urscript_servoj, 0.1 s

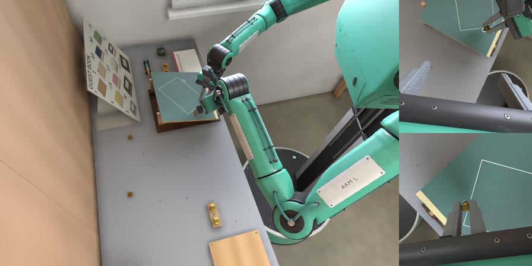R joints 26 38 -54 102 41 -65 -27, 533 -153 104, 27 28 -92, 94 -27 19, 13. L joints 38 23 -55 112 45 -86 5, 515 2 257, 21 -37 -91, -87 -50 1, 110. Torso joints 854. Base. Camera 588 581 1019, -4 -53 -85, -100 0 4
servoj([0.4478, 0.6580, -0.9414, 1.7832, 0.7213, -1.1326, -0.4669]) # right
rq_move(226) # right
servoj([0.6646, 0.4034, -0.9667, 1.9561, 0.7827, -1.5020, 0.0932]) # left
rq_move(0) # left
set_torso([0.854])
set_base([0.000, 0.000, 0.0000])

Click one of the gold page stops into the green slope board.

servoj([0.4418, 0.6586, -0.9432, 1.7759, 0.7188, -1.1217, -0.4709]) # right
rq_move(254) # right
set_base([0.000, 0.000, 0.0004])
